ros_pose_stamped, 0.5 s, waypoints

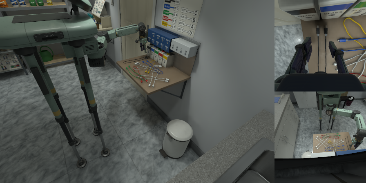R 792 227 900, 22 7 -97, -7 -99 -8, 48. Base. Camera -9 -960 1495, 41 66 -63, 86 -51 2
pose: {position: {x: 0.7923, y: 0.2269, z: 0.8996}, orientation: {x: -0.993, y: 0.038, z: -0.108, w: 0.038}}
gripper: {position: 0.0482}
base: {forward: 0.0000, left: 0.0000, turn_left: 0.000}

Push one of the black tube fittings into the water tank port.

pose: {position: {x: 0.8056, y: 0.2360, z: 0.8796}, orientation: {x: -0.992, y: 0.040, z: -0.112, w: 0.042}}
